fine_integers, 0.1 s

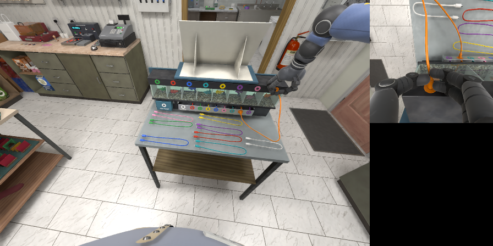R 854 -422 249, 22 -1 -97, 6 100 0, 1, tips 0 -14 160, 15 5 160, -15 13 161. Base. Camera 135 2 707, 68 9 -73, 13 -99 -1
85406,-42221,24912,894,29135,-51,100,0,-1425,15975,1517,504,15967,-1517,1346,16078,0,0,0

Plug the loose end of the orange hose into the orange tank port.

85466,-42164,24816,866,29158,-59,1982,0,-2290,15906,1517,2237,16005,-1517,2149,16011,1,-1,4
